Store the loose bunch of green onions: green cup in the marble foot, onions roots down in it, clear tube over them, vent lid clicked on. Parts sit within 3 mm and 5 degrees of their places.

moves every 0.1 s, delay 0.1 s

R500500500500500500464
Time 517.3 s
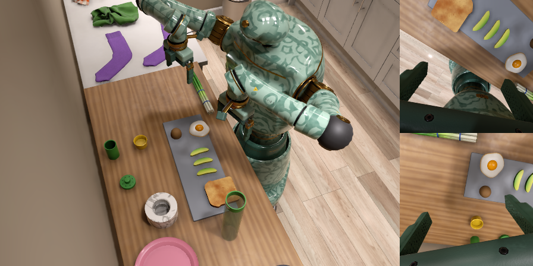C554 R482733485500600500566500425110e452697547 L530734423500600500435500576110e590687385

R494503504500501500500
R485507510500503501500
R474512518499512502500 L501499501
R465515522498523504500
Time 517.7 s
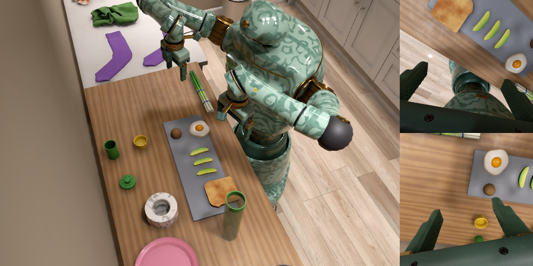C554 R475736489499600500559501420074e451700554 L530734423500600500435500576110e590687385

R463516523498531505500
R466515521497534506500
R470513518496536506500
R471512518495536506500
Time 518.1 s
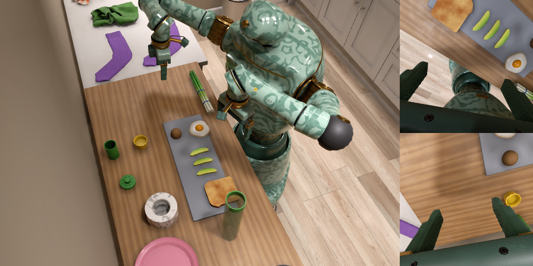C554 R462742497492600498521500402074e452705565 L530734423500600500435500576110e590687385

R470512518494535506500
R470513518494535505500
R471513517493535505500
R471513517492535505500
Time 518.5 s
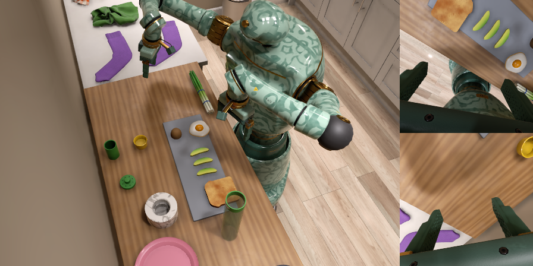C554 R449748505483598496469491405074e454712575 L530734423500600500435500576110e590687385

R471512518491535505500
R470512518490535505500
R470512518489534505500
R471512518489533504500
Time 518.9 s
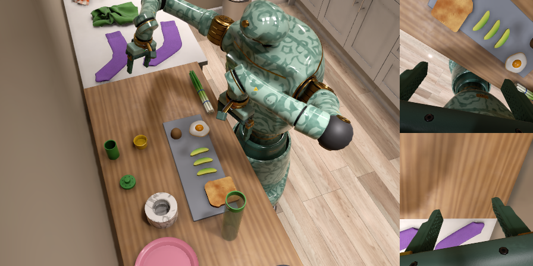C554 R435755514472596494423474441074e459720586 L530734423500600500435500576110e590687385

R471512518488534504500
R471512517487534504500
R470512517486533504500
R470512518485533504500
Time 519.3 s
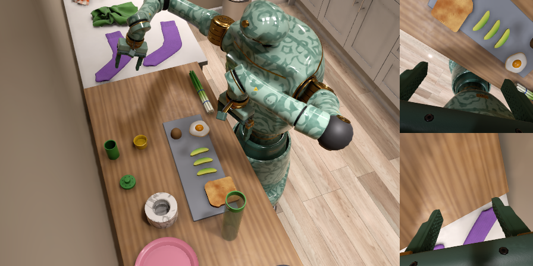C554 R423760520465593493408464485074e462724591 L530734423500600500435500576110e590687385

R471512518484532504500
R471512517484532503500
R471512517483532503500
R471512518482532503500
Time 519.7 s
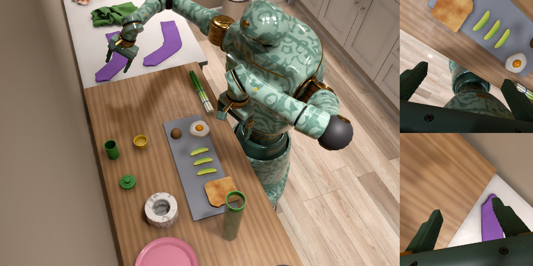C554 R410765528456589491415462538074e466726596 L530734423500600500435500576110e590687385

R471511518481531503500
R471512518481530503500
R470512517480530502500
R469513518479530502500
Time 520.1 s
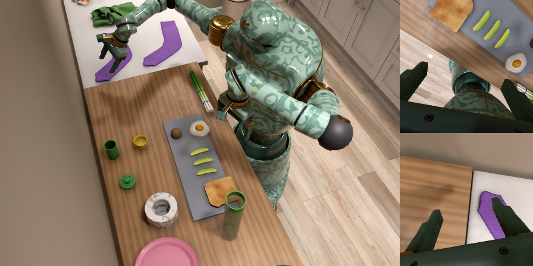C554 R398771536448585490445476580074e470728599 L530734423500600500435500576110e590687385

R467514520481526502500
R466514521484520502500
R471512518490513502500
R479509512495507501500
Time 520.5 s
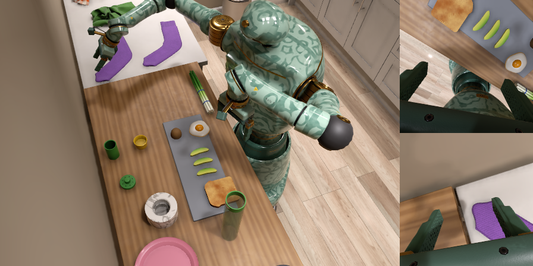C554 R383777545441580488477498597074e470728600 L530734423500600500435500576110e590687385

R488505506
hold
hold
R501499500
hold
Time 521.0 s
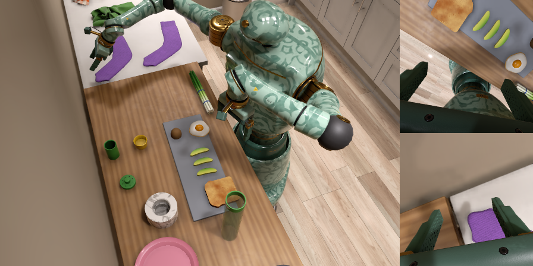C554 R379779548441580488480500598074e468728598 L530734423500600500435500576110e590687385

R500498500 L500499500
R500493500e501494500 L501494501e504489505
R501485500e501486501 L502485501e508476510
R502477501499500501500e502480501 L502477502499500501500e509468512
R502473501e502478501 L502473501e508468512
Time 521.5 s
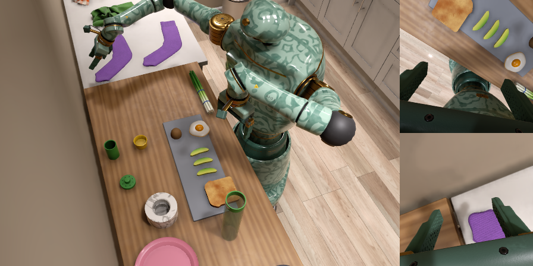C554 R379776548441580488480500598074e469726598 L530731423500600500435501576110e592682387

R501473500e501479500 L500474500e507470511
R500478500e500481499 L499478500e505474509
R500482500e500483499 L500482500e504478506
R500483500e500484499 L500483500e503479505
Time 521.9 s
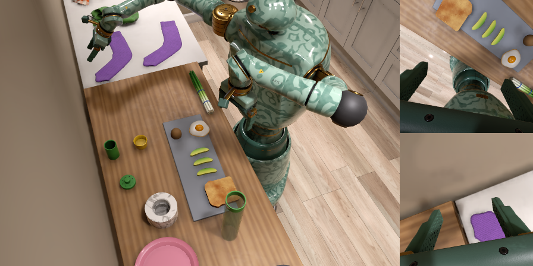C554 R379765548440579488480501598074e469717599 L530720424500600499435501576110e595669392

R501482500e500486499 L500481499e503478506
R500485500500500499500e500490498 L500483499e503479506
R500492500e500493498 L499491499e501483503
Le500492501
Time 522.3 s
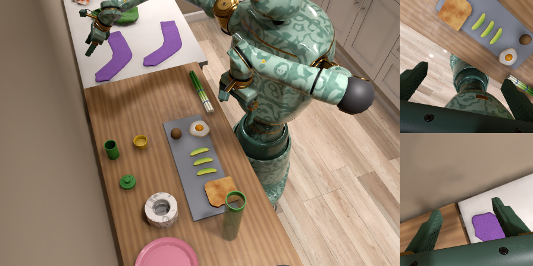C554 R379757548440579488480500598074e469711598 L530712423500600499435501576110e596660395

hold
hold
hold
hold
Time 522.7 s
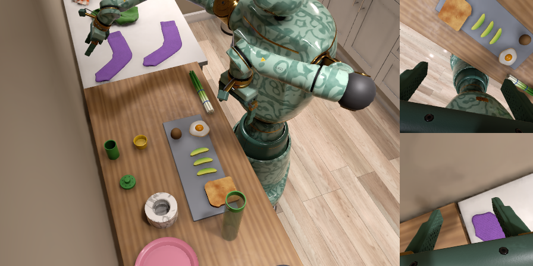C554 R379757548441580488480500598074e469710598 L530712423500600499435501576110e596658395

B500502500
B502507500
B505515500
L502500498501500500500 B507524500
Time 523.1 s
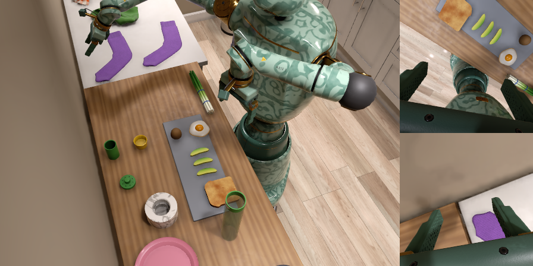C554 R379757547441580488480501598074e470710597 L530712423500600499435501576110e596658394

B509532500
L502500498 B511539500
B513546500
B515552500
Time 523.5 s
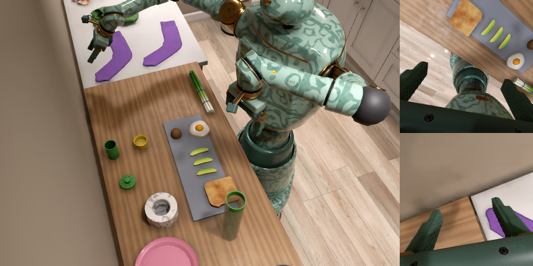C554 R385757534441579488480500598074e475710584 L536712410500600500435500576110e602658382

B517557500
B518561500
B518564500
B519566500
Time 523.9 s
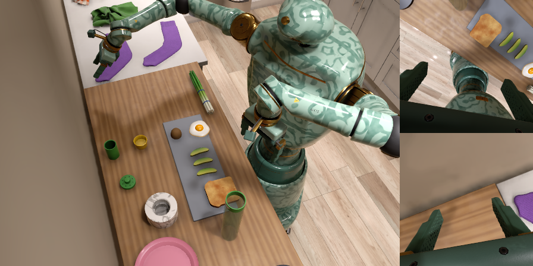C554 R397757508441579488480500598074e489710555 L548712384500600500435500576110e616658352

R501499500 B519567500
B520568500
B519567500
B519566500
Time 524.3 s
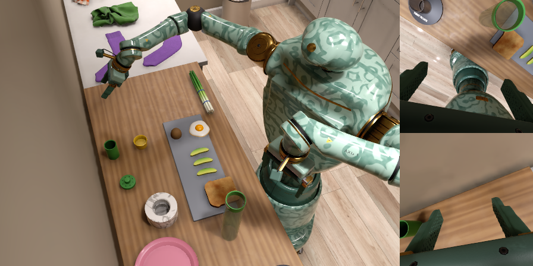C554 R408757484441579488480500598074e499710534 L560712359500600500435500576110e625658331

B518562500
B517558500
B515553500
B514547500
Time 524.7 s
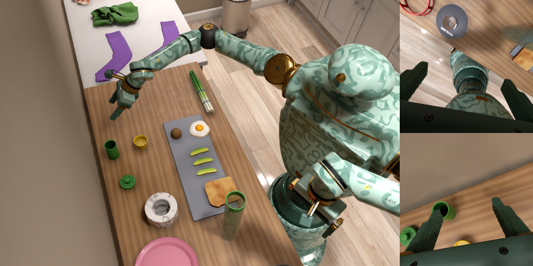C554 R420757458440579488480500598074e511710508 L571712334500600500435500576110e637658306

B512540500
B509534500
B507526500
B505517500
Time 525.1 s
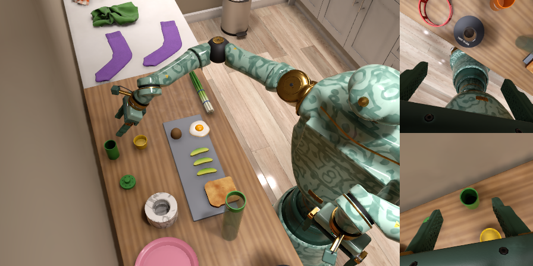C554 R428757441441579488480500598074e519710491 L579712316500600500435500576110e645658289

B503509500
hold
hold
hold
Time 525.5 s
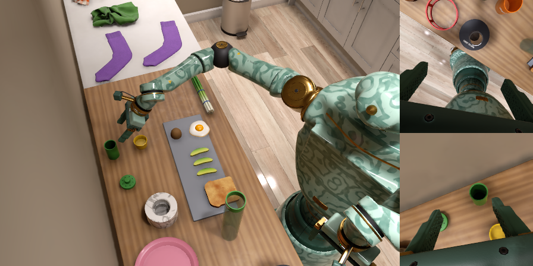C554 R430757436441579488480500598074e521710487 L581712312500600500435500576110e647658284

hold
hold
R495510503
R489523506
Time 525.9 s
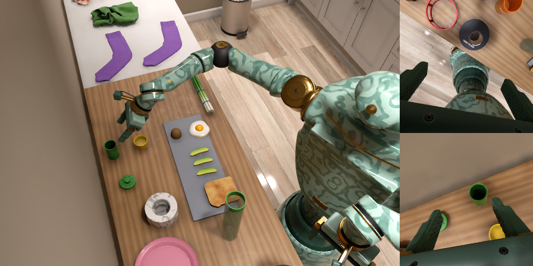C554 R430757437440579488480500598074e520711486 L581712312500600500435500576110e647658284

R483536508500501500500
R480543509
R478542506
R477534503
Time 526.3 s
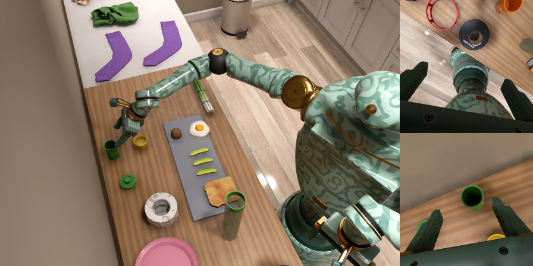C554 R424771440441580488481500598074e518716482 L581712312500600500435500576110e647658284

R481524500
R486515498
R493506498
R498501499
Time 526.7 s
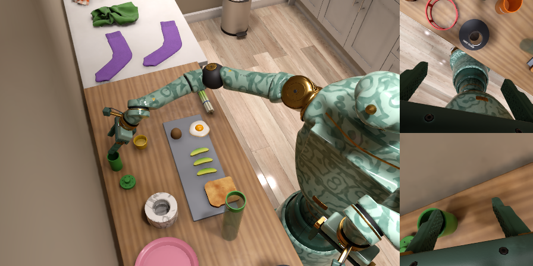C554 R415783440441580488481500598074e513725472 L581712312500600500435500576110e647658284

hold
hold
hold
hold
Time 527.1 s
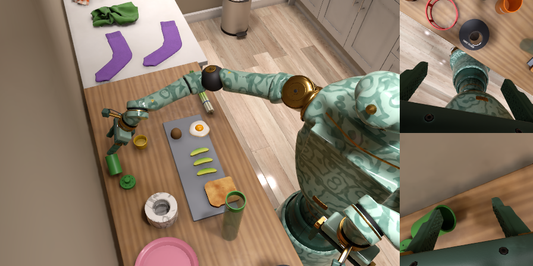C554 R415783440441580488481500598074e513725472 L581712312500600500435500576110e647658284

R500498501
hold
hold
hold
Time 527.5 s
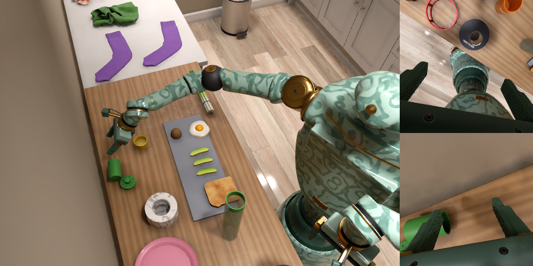C554 R415783440440580488481500598074e513725472 L581712312500600500435500576110e647658284

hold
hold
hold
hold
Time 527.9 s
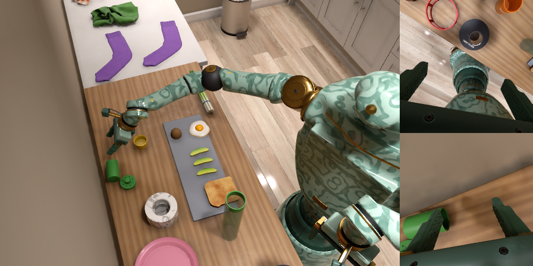C554 R415783440440580488481500598074e513725472 L581712312500600500435500576110e647658284

hold
R507489501
R514478503
R523469505
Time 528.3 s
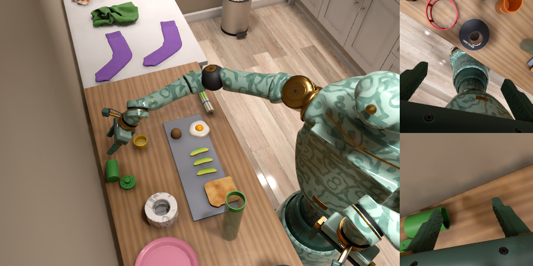C554 R416781440440580488481500598074e514724474 L581712312500600500435500576110e647658284

R530464506
R533466506
R531471506500500499500
R524480504
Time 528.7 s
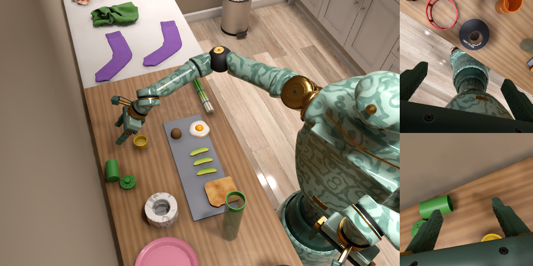C554 R427767442440579489481500598074e520712486 L581712312500600500435500576110e647658284

R516487503
R508493502
hold
hold
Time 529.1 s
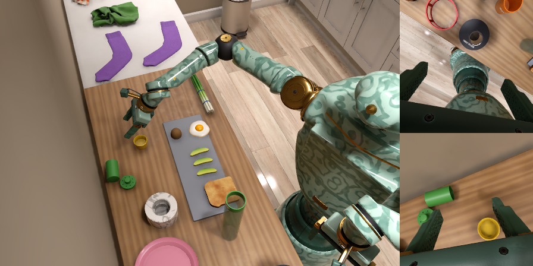C554 R434761444441580489481500598074e525706491 L581712312500600500435500576110e647658284

hold
R507490501
R514479502
R524468505
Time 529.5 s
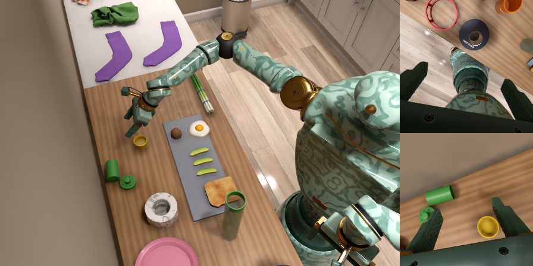C554 R436758444441580489481500598074e525704492 L581712312500600500435500576110e647658284

R530464506
R532466506501500500500
R530472506e523480513
R524480505e519486510
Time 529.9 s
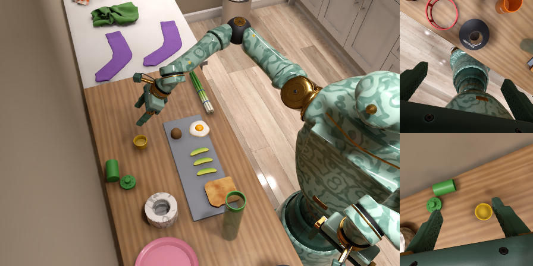C554 R450743447440579489482499598074e537692500 L581712312500600500435500576110e647658284

R516487503e513492507
R508493502
hold
hold
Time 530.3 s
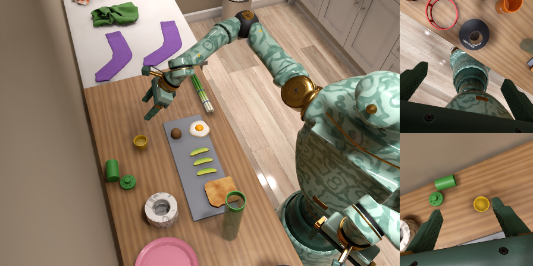C554 R454739447440580489482500598074e540689502 L581712312500600500435500576110e647658284

hold
R495509494500500500526
R489519488
R483530481500499500500
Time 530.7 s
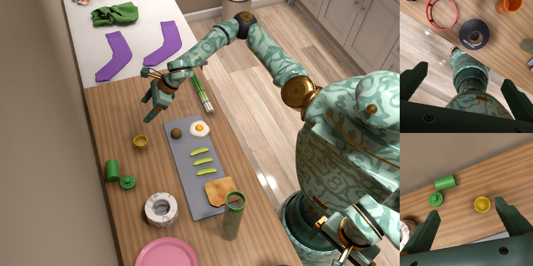C554 R453742446441580489482500598097e539690501 L582712312500600500435500576110e647658284

R479537477
R478540474499499500500
R478541474500498500500
R477541474
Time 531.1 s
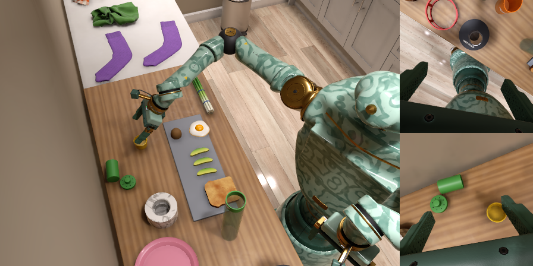C554 R442760434441580488479500598100e525705492 L581712312500600500435500576110e647658284

R477541475500499501500
R477540476499499501500
R478539478
R479534482500499501500
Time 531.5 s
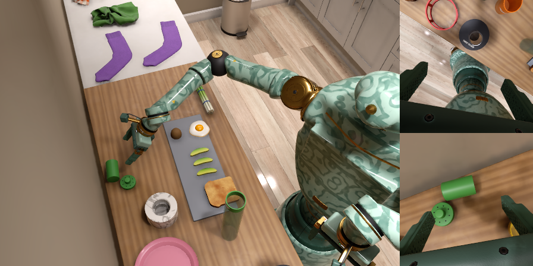C554 R433776425441580486478500597100e518717483 L581712312500600500435500576110e647658284

R481528488
R485521493500499500500
R489515496
R494507499
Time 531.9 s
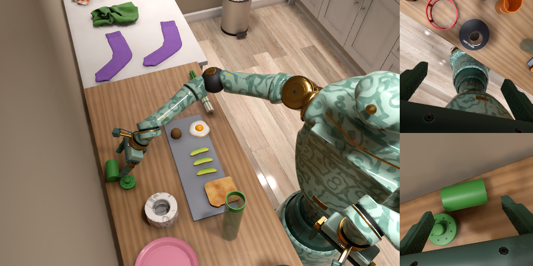C554 R426787421442580486476500597100e514727472 L581712312500600500435500576110e647658284

hold
hold
R500499500
R499500500
R494506498
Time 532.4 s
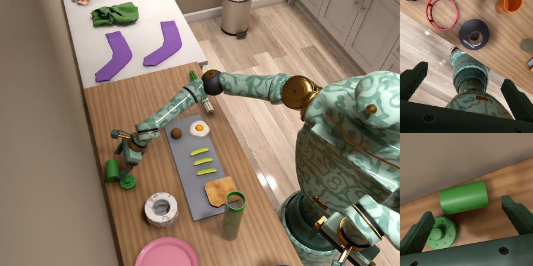C554 R425789420442580486476500597100e514728470 L581712312500600500435500576110e647658284

R489513495
R486518495500499500500
R486518495
R488514497
